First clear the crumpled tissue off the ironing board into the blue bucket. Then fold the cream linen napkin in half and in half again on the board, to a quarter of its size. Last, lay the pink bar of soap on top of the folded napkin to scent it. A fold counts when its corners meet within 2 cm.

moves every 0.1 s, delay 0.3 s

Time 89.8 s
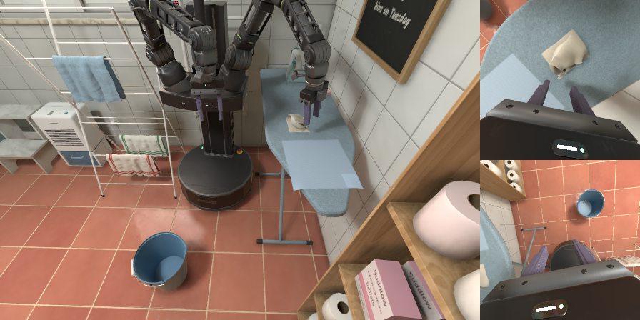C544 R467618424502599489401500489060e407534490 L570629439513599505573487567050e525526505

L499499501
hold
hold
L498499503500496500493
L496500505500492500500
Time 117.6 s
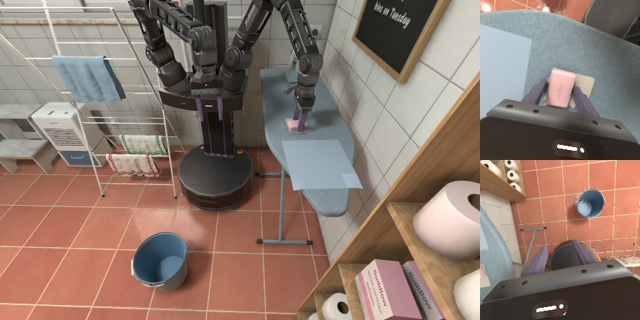C544 R467618424502599489401500489060e407534490 L559643448500600500493500600063e525526509

L506488496500512500500
L508496496500515500496
L508500496500516500500
L508500495500517499496
L508500495500517499500
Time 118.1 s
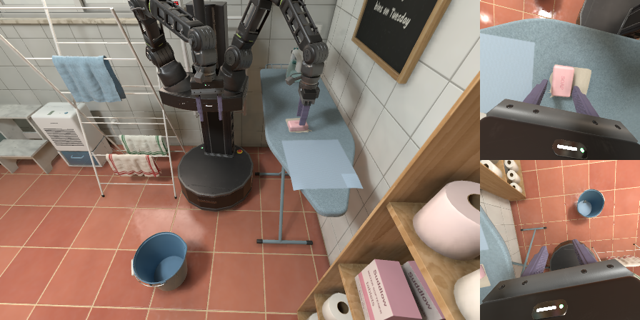C544 R467618424502599489401500489060e407534490 L561634446500600500507500600056e523524511

L508500495500516500496
L509500496500516500500
L509501496500517500500
L508500495499517500500
L508500495499516499500
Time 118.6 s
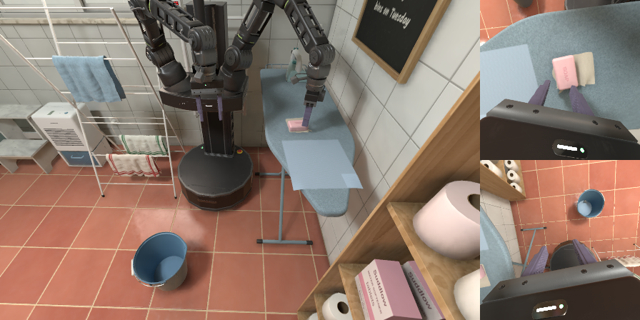C544 R467618424502599489401500489060e407534490 L566635443500600500538500592048e526526507

L508500496500516499500
L507500496500515500500
L505500497500511500500
L503499498500507500500
L501499500
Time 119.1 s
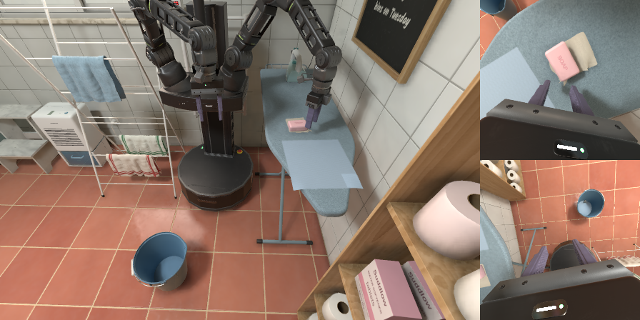C544 R467618424502599489401500489060e407534490 L571636440500600500565500576048e529529504

hold
hold
hold
L499507501
L499515501
L499519501
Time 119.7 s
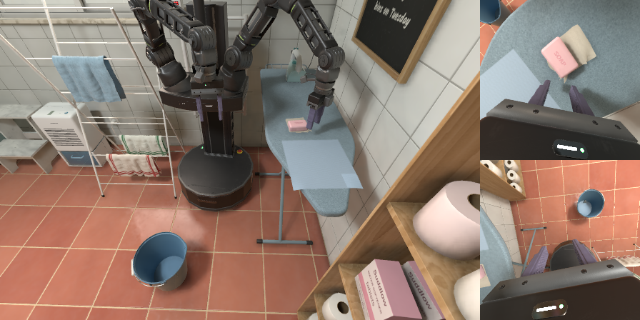C544 R467618424502599489401500489060e407534490 L572636439500600500572500570048e531530503

L499518501
L499515501
L499510501
L499505501
hold
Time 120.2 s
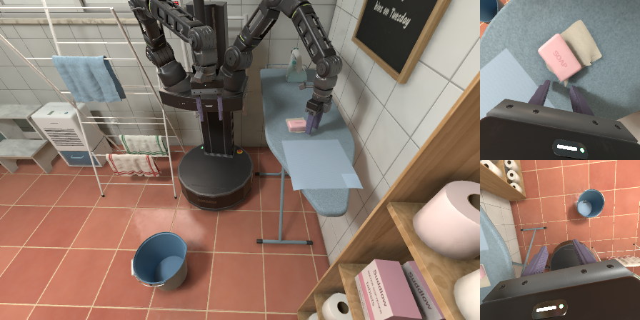C544 R467618424502599489401500489060e407534490 L572644439500600500572500570048e533532501

hold
L499501501500501500495
hold
L499501501499500500495
hold
L499501502500500500500
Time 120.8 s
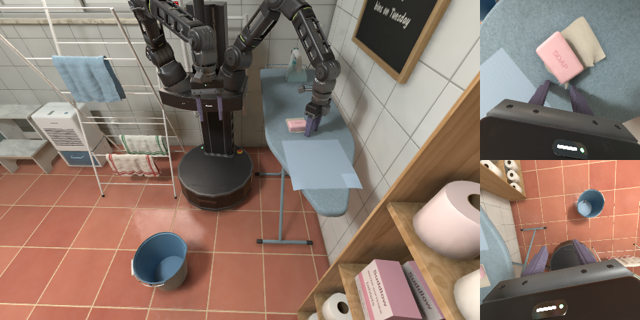C544 R467618424502599489401500489060e407534490 L572646439500600500572500570048e534533500

L498501501500500500495
hold
hold
L498501501500500500495
L499501501500500500495
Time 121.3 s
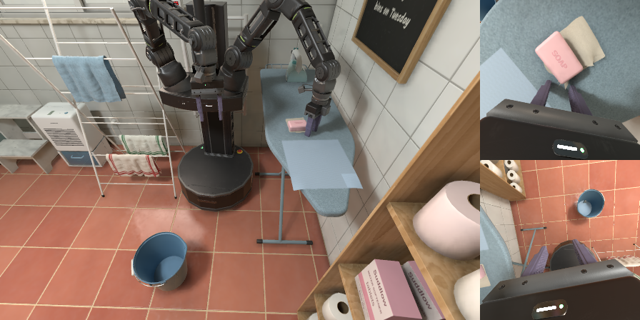C544 R467618424502599489401500489060e407534490 L572646439500600500572500569042e534533500

L499501501500500500495
L499501501500500500494
hold
hold
L499501501500500500495
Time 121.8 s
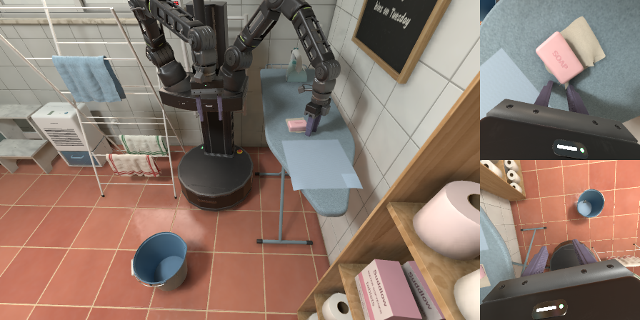C544 R467618424502599489401500489060e407534490 L572646439500600500572500569034e534533500

hold
L500501502500500500495
hold
hold
L499501501499500500495
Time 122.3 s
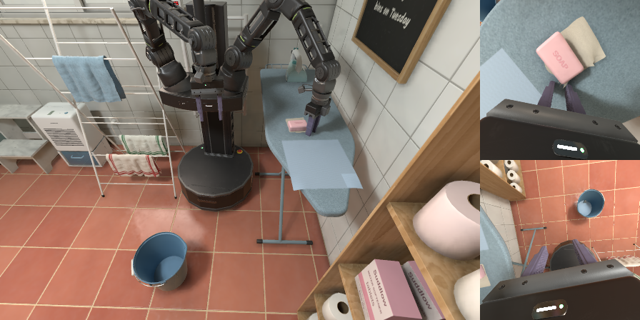C544 R467618424502599489401500489060e407534490 L572646439500600500572500569027e534533500

hold
L498501500500500500495
hold
hold
L498501500
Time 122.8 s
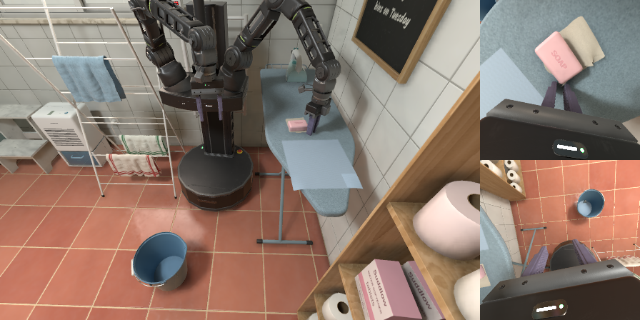C544 R467618424502599489401500489060e407534490 L573646440500600499572500570018e534533500

L498501500499500500496
hold
L498501500500500500497
hold
L498501500499500500497
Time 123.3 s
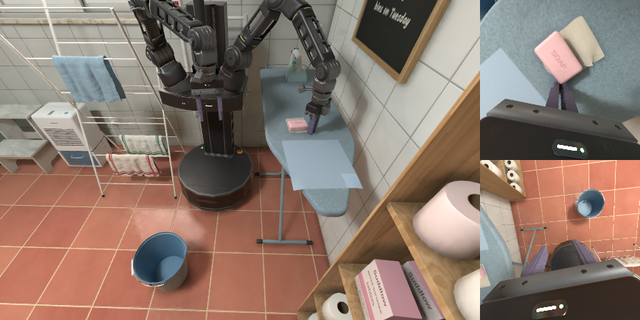C544 R467618424502599489401500489060e407534490 L573646440500600500572500570008e534533500

hold
hold
L498501500500500500504
hold
hold
hold
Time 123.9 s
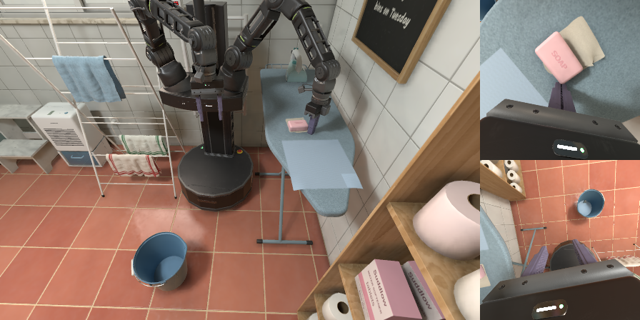C544 R467618424502599489401500489060e407534490 L572646439501600500572500569002e534533500

hold
hold
L499499500
L499497500500500500528
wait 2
L499498501
hold
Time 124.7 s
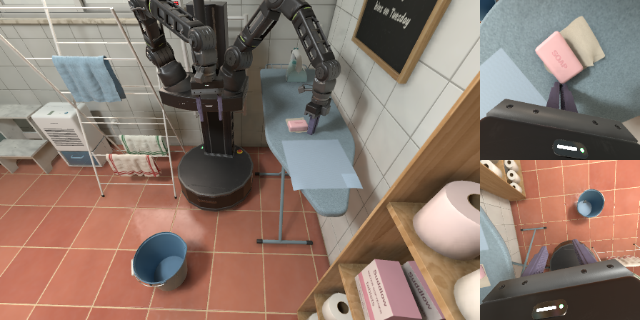C544 R467618423502599489401500489060e407535490 L572646439500600500572500569011e534533500

hold
L500497501500500500510
L500490501
L500481500499500500540
L499472500499499500500
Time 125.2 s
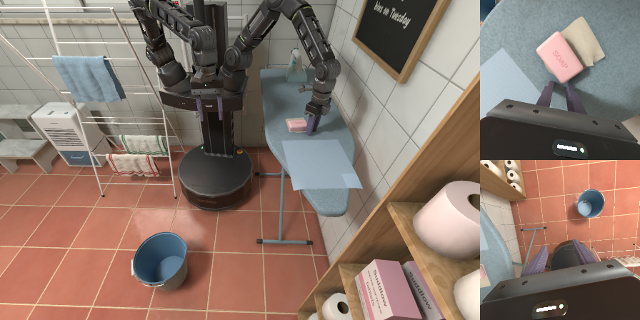C544 R467618424502599489401500489060e407534490 L572646439500600500572500569030e533533500

L498465501500498500500
L496460501500496500500
L494458502500495500500
L495465502500495500500
L496476501
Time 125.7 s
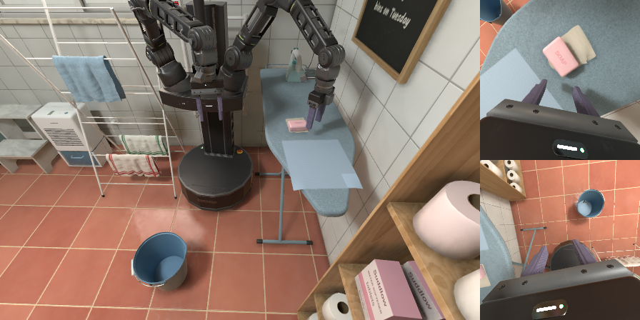C544 R467618424502599489401500489060e407534490 L572632439500600499570500571066e530529503

L498488501501498501500
hold
L499499502500500500500
hold
hold
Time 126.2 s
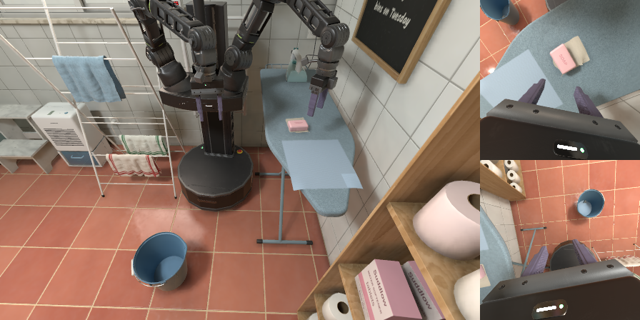C544 R467618424502599489401500489060e407534490 L571619439500600500565500576070e526526507

hold
hold
hold
hold
hold
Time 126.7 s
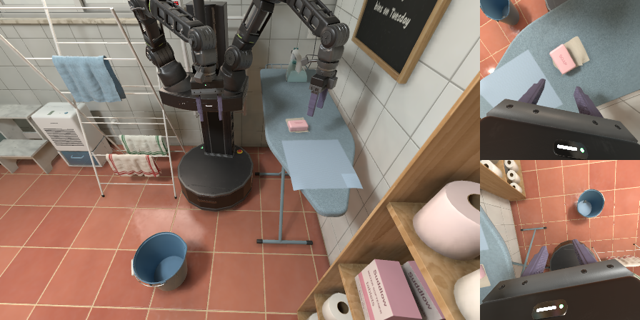C544 R467618424502599489401500489060e407534490 L571619439500600500566500575070e526526508

hold
hold
hold
hold
hold
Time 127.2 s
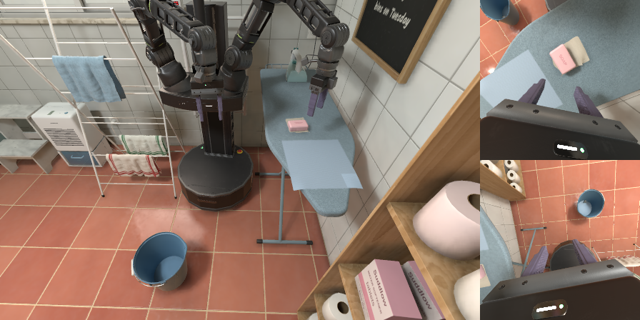C544 R467618424502599489401500489060e407534490 L571619439500600500566500575070e526526508

done
